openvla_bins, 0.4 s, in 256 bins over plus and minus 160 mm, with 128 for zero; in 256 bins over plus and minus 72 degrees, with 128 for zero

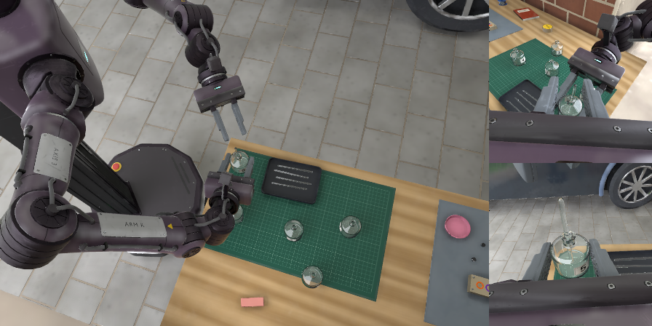R -13 -6 951, 23 -68 70, 97 16 -17, 49. L -24 -70 875, 36 93 -2, -93 36 -7, 32. Camera 971, -9 -41 -91

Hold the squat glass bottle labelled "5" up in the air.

134 161 112 128 133 139 91 144 67 83 142 114 117 74
